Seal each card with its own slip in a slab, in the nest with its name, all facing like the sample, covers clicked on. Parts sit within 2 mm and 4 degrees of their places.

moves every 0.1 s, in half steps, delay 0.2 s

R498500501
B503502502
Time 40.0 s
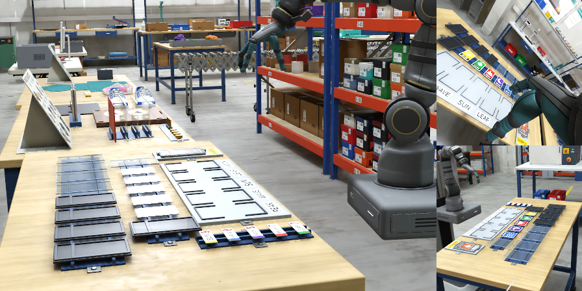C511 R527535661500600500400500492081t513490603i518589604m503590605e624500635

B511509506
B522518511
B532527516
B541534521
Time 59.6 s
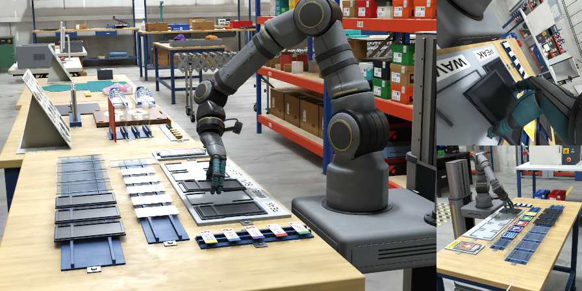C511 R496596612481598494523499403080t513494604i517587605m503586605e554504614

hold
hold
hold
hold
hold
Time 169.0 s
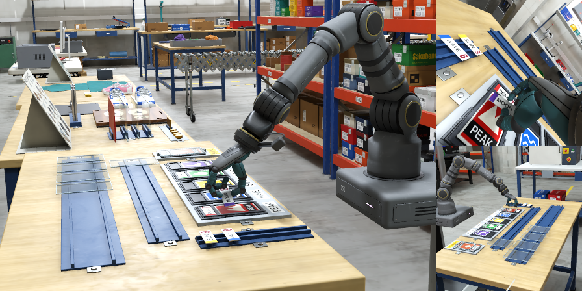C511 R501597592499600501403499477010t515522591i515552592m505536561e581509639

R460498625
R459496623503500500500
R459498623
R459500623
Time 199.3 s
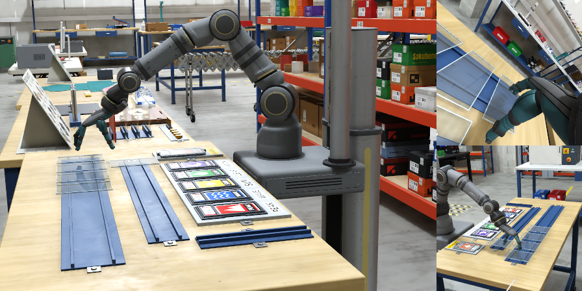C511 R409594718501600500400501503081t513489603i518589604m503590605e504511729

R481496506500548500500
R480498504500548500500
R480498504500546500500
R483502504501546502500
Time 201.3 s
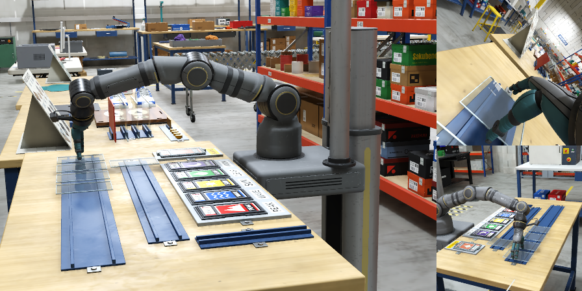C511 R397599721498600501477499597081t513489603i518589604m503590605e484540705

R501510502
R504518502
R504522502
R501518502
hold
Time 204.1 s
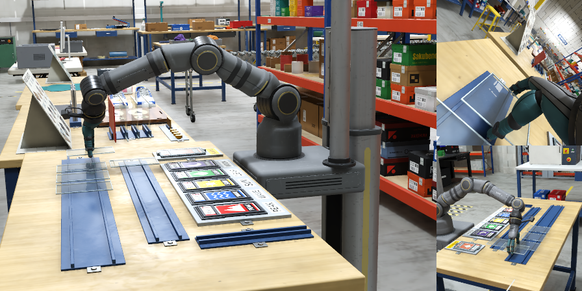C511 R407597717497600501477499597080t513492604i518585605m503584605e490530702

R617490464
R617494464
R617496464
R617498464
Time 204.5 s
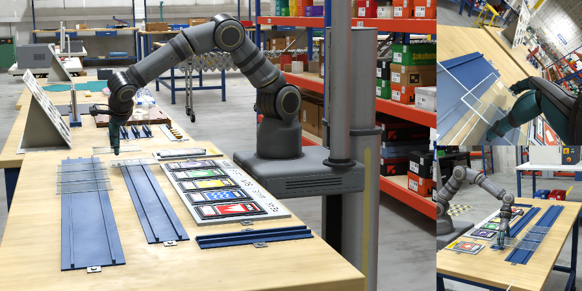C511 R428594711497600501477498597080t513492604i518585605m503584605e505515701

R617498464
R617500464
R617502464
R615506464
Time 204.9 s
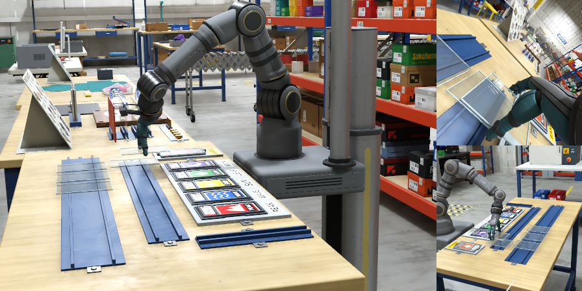C511 R448594705497600501477499597080t513492604i518585605m503584605e519506704

R613508466500502497500
R600512469
R583512473
R558516481
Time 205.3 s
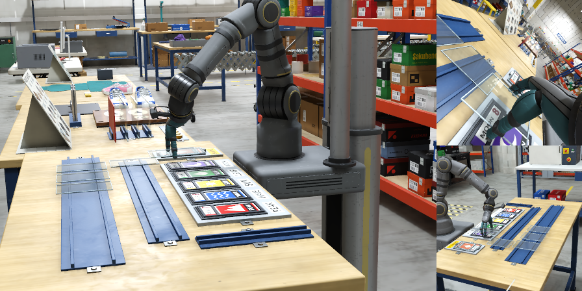C511 R469595699497600501477499597080t513492604i518585605m503584605e529501709

R538516489
R520512496t499505501
hold
hold
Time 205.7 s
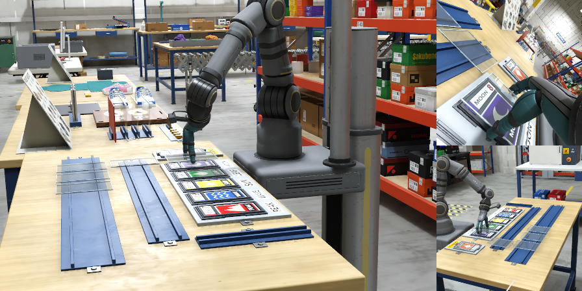C511 R479598696498600501477499597080t513492604i518585605m503584605e532500711

hold
R496508501502500496500
R494514502502500490500t500504501i500498501
R496516501
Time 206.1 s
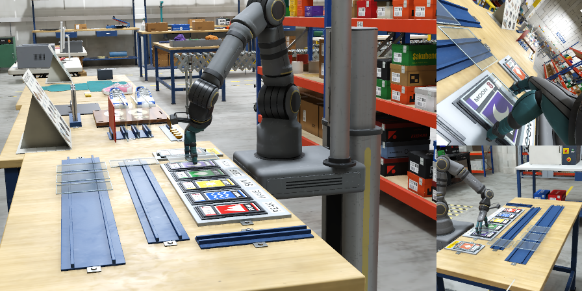C511 R480598696498600501477499597080t513492604i518585605m503584605e533500711

R496512501500500494500t500503501i500498500m500498500
R498508501
R498506501t500503501i500499500m500499500
R500504500t500502501i500501500
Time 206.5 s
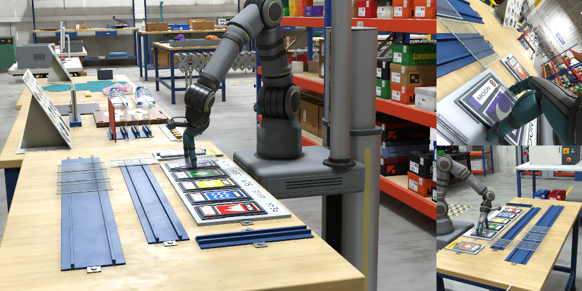C511 R479601696503600502477498597081t513491604i518585606m503584605e530501708

R500504500t500501500i500502499m500501500
Rt500501500i500503499m500502500
Rt500499500m500503500
R500500500t500499500m500503500
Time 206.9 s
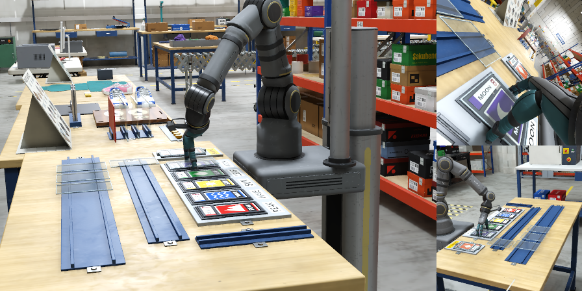C511 R479602696503600502477499597081t513489603i518585606m503584605e530502707

R500498500t500498499m500503500
Ri500502499
R499496498t500499500i500503499
R499494498
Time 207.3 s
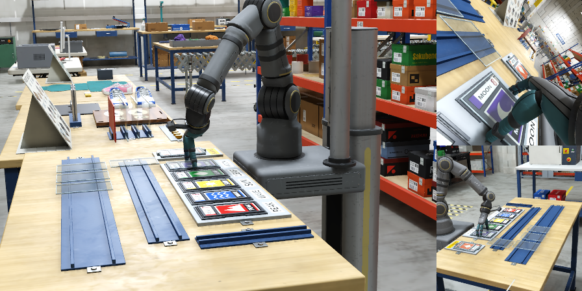C511 R480602695503600502477499597081t513488603i518586605m503587605e530502707

R499490498
R498488501500500497500m500502500
R498486501t500509502i500498500m500498500
R500486503499500496500t500515502i500492501m500492500
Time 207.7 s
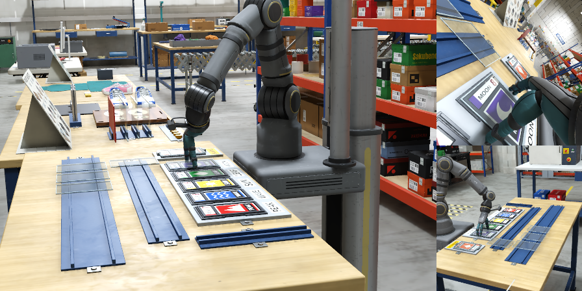C511 R480601695503600502477499597081t513488603i518587605m503588605e530501708

R500488503t500516502i500489501m500488500
Rt500508500i500493499m500488500
R500498503t500504500m500495500
Rt500503500i500501499m500496500
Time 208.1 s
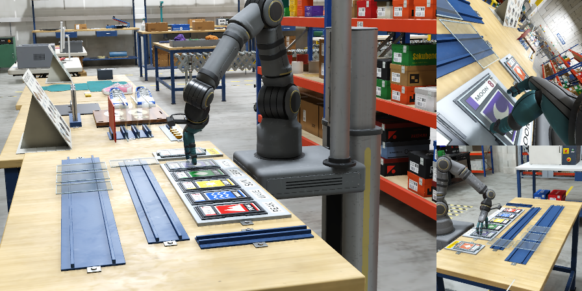C511 R480598695505600502477499597064t513502605i518577607m503579605e531501709

Rt500503500i500503500m500499500
Rt500501500i500498500m500498500
Ri500499500m501500500
Ri500498500
Ri500499500m500499500
R500502500499500498500t500503500
Rt500514499i500492500m500495499
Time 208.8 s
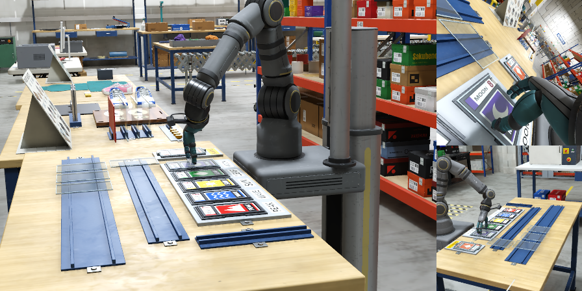C511 R480598695505600502477499597057t513505605i518575606m504574605e531501709

R500504500t501526496i500484499m500491498
R498504501t500501500i500499500m500499500
R498506501t500488501i500505500m500503501
R498508501i500509500
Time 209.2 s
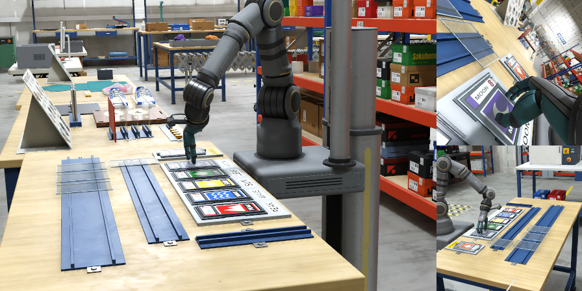C511 R480599695505600501477500597032t513522603i518565605m504568604e531501709

R498512501t500490500m500503500
R498516501i500505500
R498520501t500496499
R498524501t500496500i500506500
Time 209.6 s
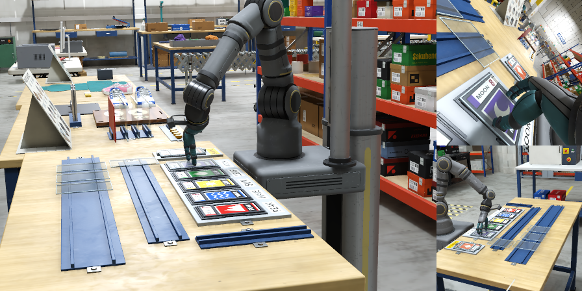C511 R480600695505600501477500597051t513508605i517570605m504573605e531501709

R500526503t500495500i501507500
R500526503
Ri501508500
Rt500495500i501509500
Ri502510500
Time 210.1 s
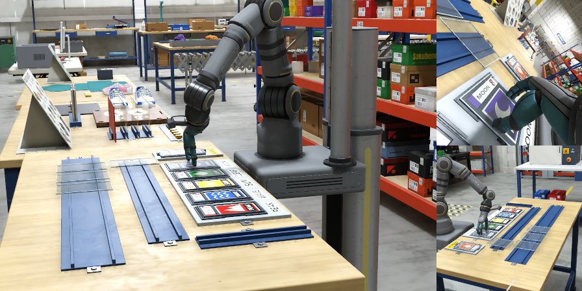C511 R480600695504600502477499597052t512507604i517570605m504573605e530501708

Rt501495500
Rt501494500i502511500
Ri502512500m500500501
hold
R500516503t501493500i502513500
R500500503t501494500m499499501
R497490503t501487499i502520498m499505500
R494484505499500498500t500487499i502524495m499512500
R480478507t500488499i500512497m500518499
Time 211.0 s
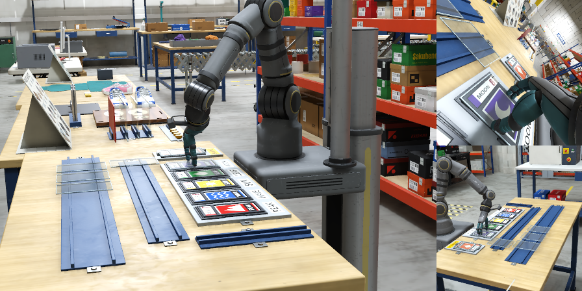C511 R480600695505600502477499597061t513502604i518578605m504573606e531501708

R461478510498500501500i499502500m500512499
R438480517500500503500i498496502
R420484521498500504500
R403490526500500506500t500501500
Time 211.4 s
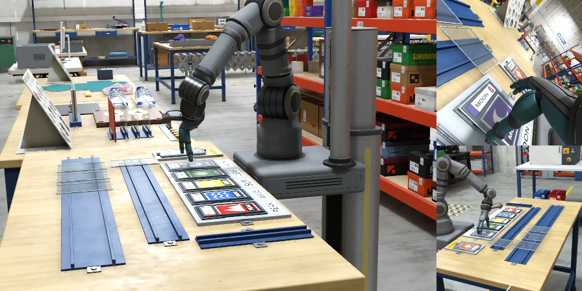C511 R476596696505600501477500597081t513489603i519593603m503589605e531501710

R393494526500500506500
R387500529500500506500
R389504530500498506500
R400510528500498506500
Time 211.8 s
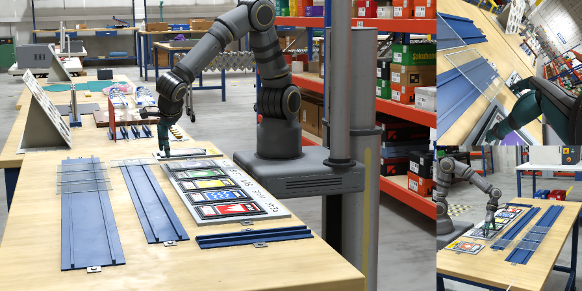C511 R459594700502600501477500597081t513490603i518590604m503590605e525503706

R415516524500500506500
R437520515500500506500
R457522511
R478516506
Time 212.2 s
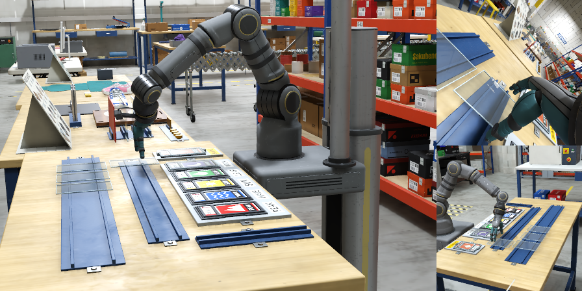C511 R442596705500600501477499597081t513490603i518590604m503590605e515508702

R491510505
hold
hold
hold
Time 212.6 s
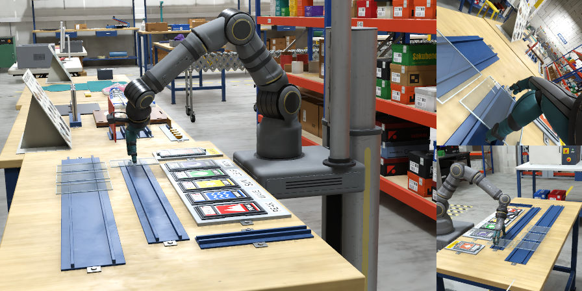C511 R438599706498600501477499597081t513490603i518590604m503590605e511511700

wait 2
R500510500
R500520500
R500524500
R500518500
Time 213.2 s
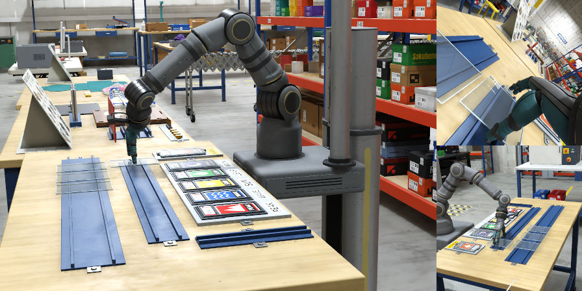C511 R438600706498600501477499597081t513490603i518590604m503590605e511511700

R500510500
hold
hold
Rt499508501i500493501m500496500
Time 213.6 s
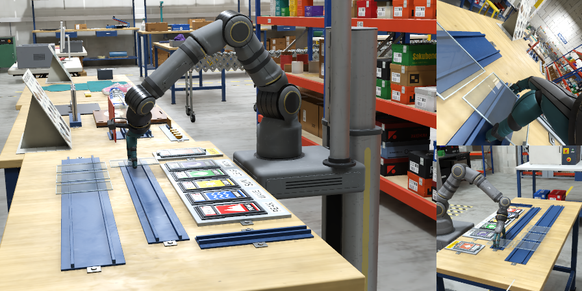C511 R438603706498600501477499597081t513490603i518590604m503590605e510512699

Rt499510501i500491501m500494500
Ri500492501m500494500
Rt500502501i500498501m500494501
Rt500506501i500494502m500498501
Ri500493502
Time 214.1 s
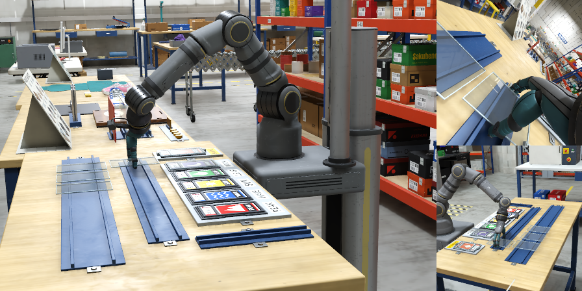C511 R438603706498600501477499597078t513495604i518586604m503586605e510512699

Rt500509501
hold
hold
hold
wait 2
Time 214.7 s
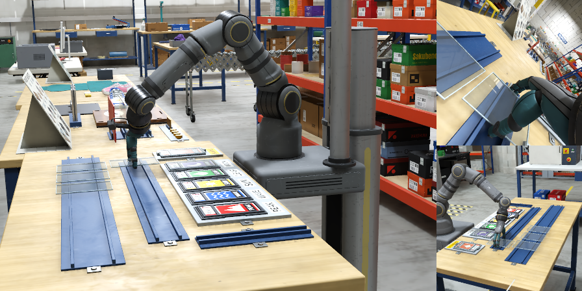C511 R438603706498600501477499597078t513495604i518586605m503586605e510512699

R500494503
R501486502
R512472492
R527464479
R550464460
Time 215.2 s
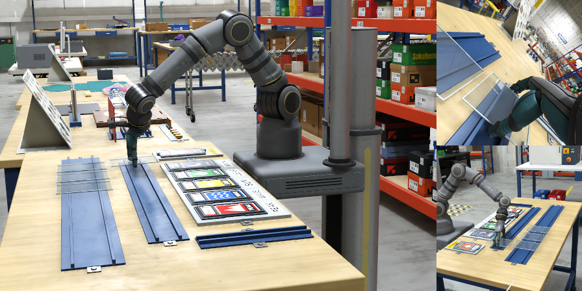C511 R438602706498600501477499597078t513496604i518586605m503586605e510512699

R573470444
R590476430
R602482422
R607490418
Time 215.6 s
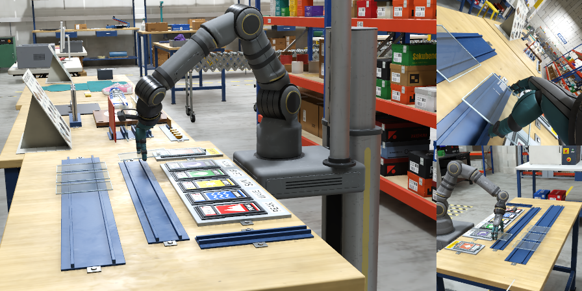C511 R448596698498600501477499597078t513496604i518586605m503586605e517508701

R608496417
R608502417502500499500
R605506420
R593510427
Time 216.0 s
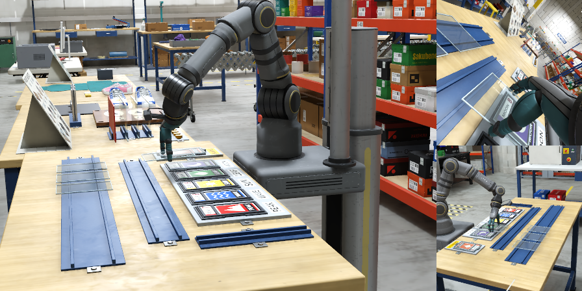C511 R466594684497600501477499597078t513496604i518586605m503586605e525504702

R577514439
R556518457
R536520471
R518514487
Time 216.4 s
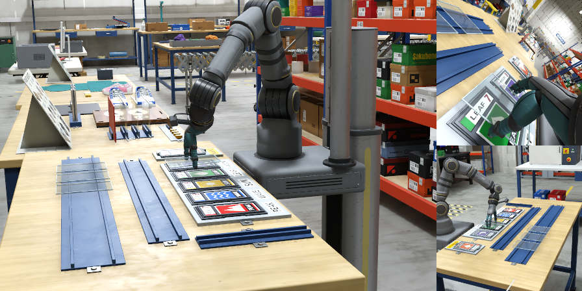C511 R482596672497600501477498597078t513496604i518586605m503586605e529504699

R506508495
hold
hold
hold
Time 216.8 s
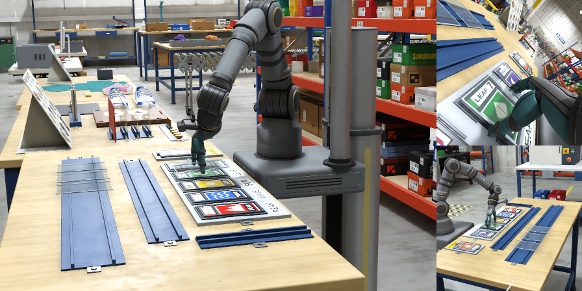C511 R486598669498600501477498597078t513496604i518586605m503586605e530505697

R498506501499502498500
R497514500t501506501i499494501m501498500
R497516500t501505501
R498512501
R500508503t500505501
R500506503t500504501i500496501m500499500
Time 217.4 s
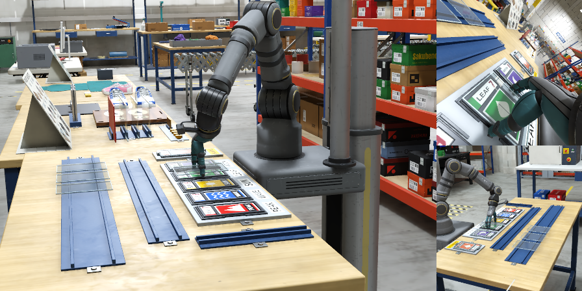C511 R486600669499600501478499597078t513495604i518586604m504586605e529506695

R498504501t500502500i500499500m499500500
R498502501t500501500i500501500m500501500
Rt500499500i500502500m500502500
Rt500498500i500502500m500502500
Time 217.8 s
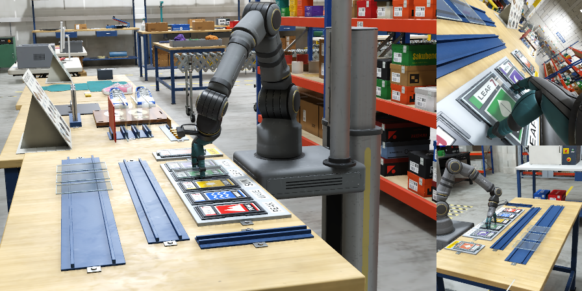C511 R486602669499600501478499597079t513494604i518585604m504586605e529506695

Rt500497500i500502500m500503500
Rt500495499i500504499m500502500
Rt500497499i500502499
R498498504
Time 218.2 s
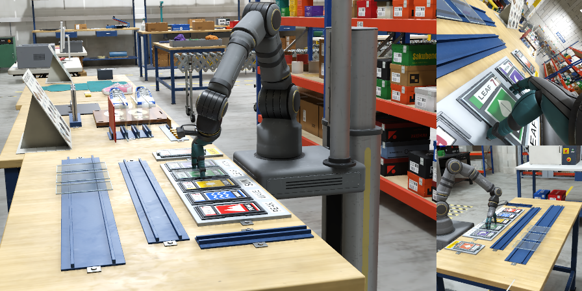C511 R486602669498600501478499597081t513492604i518589604m503588605e528506695

R498494504i500499500
R497490503500500497500
R498486501500500494500i500499501
R498484501501500492500t500509502i500492502m500497500
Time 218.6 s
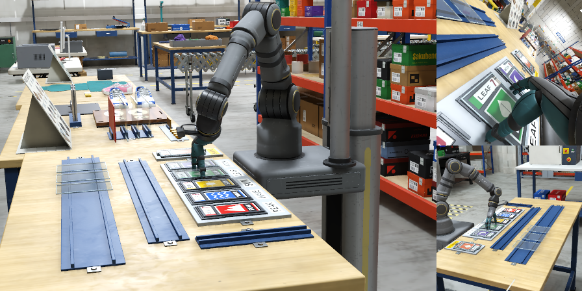C511 R486602669498600501478499597081t513489603i518590603m503589605e529506695

R500486503501500492500t500515502i500486502m500492500
R501488502501500492500t500515501i500485501m500488500
Rt500506500m500488500
Rt500504500m500495500
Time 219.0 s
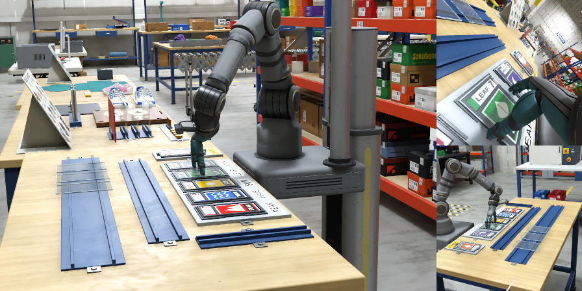C511 R486599669502600501477499597077t513495604i518583606m503586605e528506696

R498500501m500495500
Rt500504500m500501500
Rt499501500m500498500
Rt500502500i500499500m500499500
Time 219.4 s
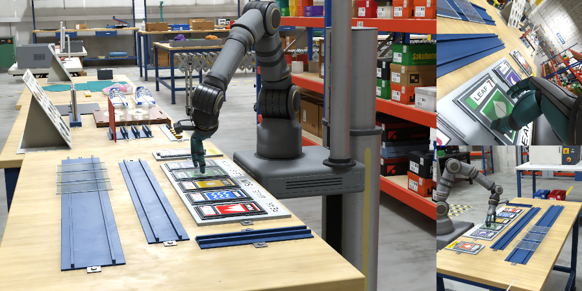C511 R486598669505600502478500597058t513504605i518574605m503575605e528506696

Rt499500500m500498500
hold
R498500501499498498500m500499500
R498502501
R498504501
R500504503
R500506503
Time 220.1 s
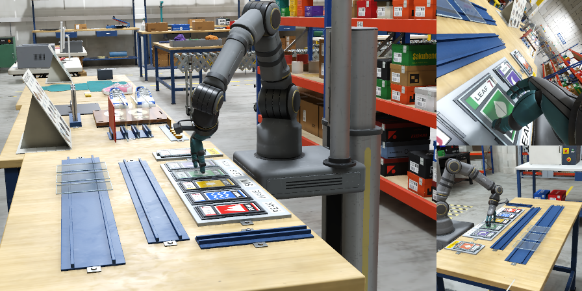C511 R486599669505600501477500597055t512506604i518573605m504574605e528506696

R500508503
R498512501
R498514501t501500500i500501500
R498518501
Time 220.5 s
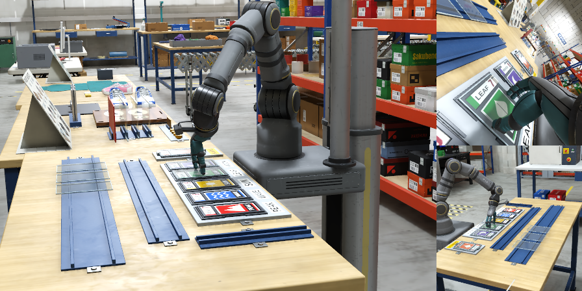C511 R486600669505600501477500597055t512506604i518573605m504574605e528506696

R498522501t501500500
R498524501
R498526501
hold
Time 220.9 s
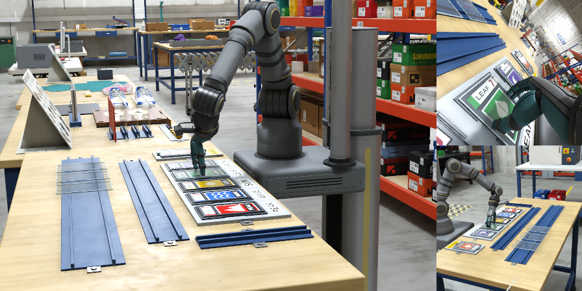C511 R486600669504600502477499597055t512506604i517573605m503574605e528506695

Ri501501501
hold
Rt502500501
hold
R498524501i501502501
R498510501
R498496501t502497500i502505500m500503500
R494490502t502490500i502512500m500509500
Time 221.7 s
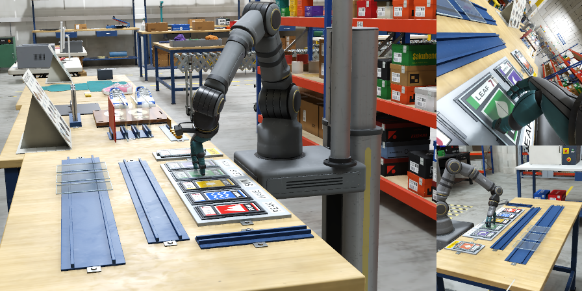C511 R486600669504600501477499597055t512505605i517573605m503573605e528506695

R487484506t502483498i502519497m500514500
R468480512t500486498i500514498m500513500
R446482517498500501500i499506499
R420484524500500503500t499498499
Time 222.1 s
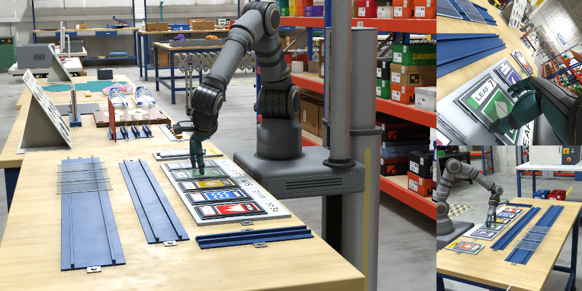C511 R485599669505600501477500597073t514497605i519584605m503581606e528506696

R403486531t499500500i499498501
R387488537500500503500
R378492539500500503500
R374494541498500504500
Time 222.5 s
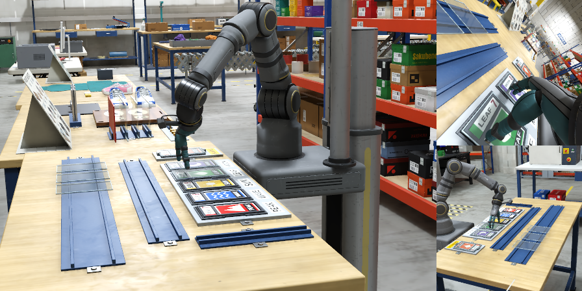C511 R474596673504600501477500597081t513489603i518590604m503589605e525507696

R371496540500500506500
R371498543
R372500542501500504500
R372502542
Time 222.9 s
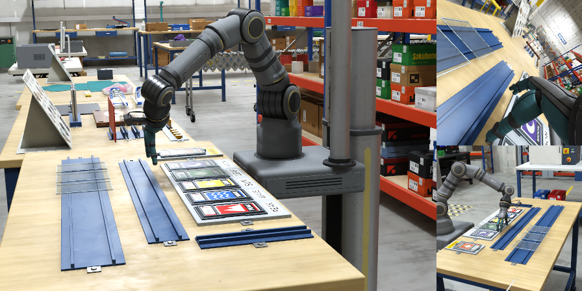C511 R452594679503600501477500597081t513489603i518589604m503589605e516511694

R372504539500500506500
R372508539
R377510538
R390514535498498504500
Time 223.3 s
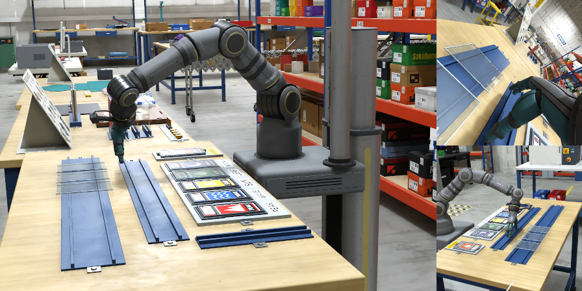C511 R429594686501600501477499597081t513489603i518589604m503589605e504520692

R409514529
R433516521498500504500
R456518514
R477514507500500503500
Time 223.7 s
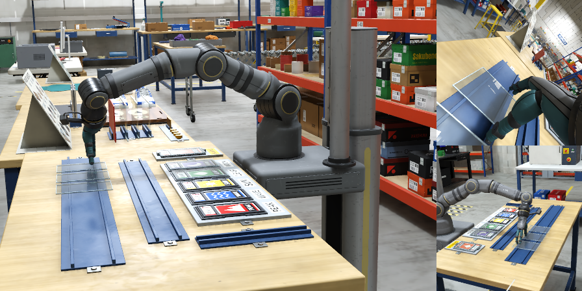C511 R409597693500600501477499597081t513489603i518589604m503589605e491535694

hold
hold
hold
R500510500
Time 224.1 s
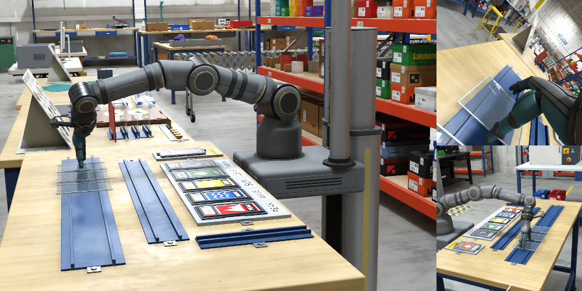C511 R404599694498600501477499597081t513489603i518589604m503589605e487543695

R502520499
R502524499
R500520500
hold
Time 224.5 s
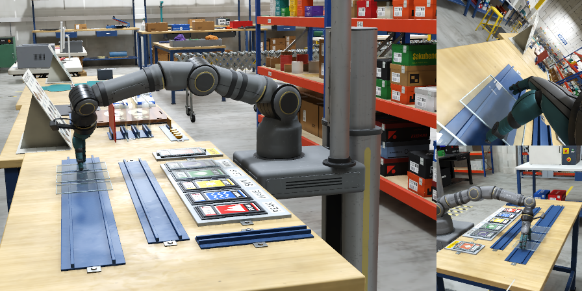C511 R404601694498600501477499597081t513489603i518589604m503589605e487543695

hold
R500500500
Rt500503501i500497501m500497500
Rt500505501i500495501m500495500
Rt500504501
Rt500499500i500499500m500495500
